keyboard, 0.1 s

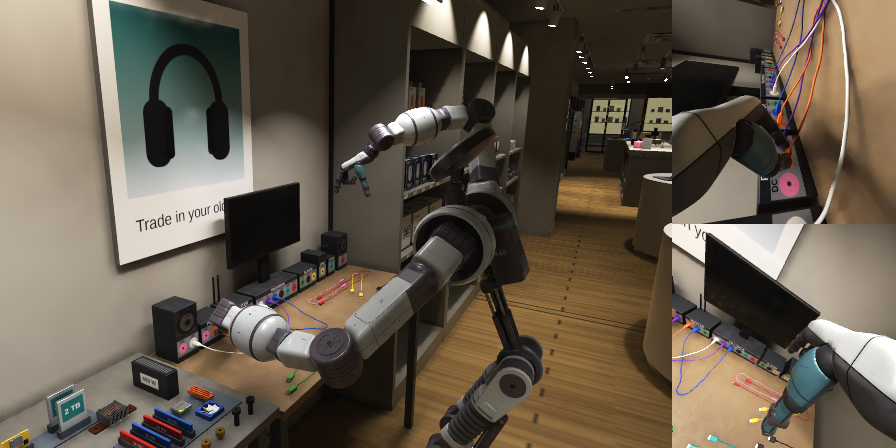R 68 326 1906, 0 100 0, -86 0 51, 85, tips 21 -14 152, 22 129 153, 8 55 93. L -407 775 1546, -63 65 43, -48 12 -87, 0, tips 19 -45 153, 26 -70 155, 9 -56 79. Base. Camera 835, 0 24 97, 100 -1 0

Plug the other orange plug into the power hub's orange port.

L> d2 s1
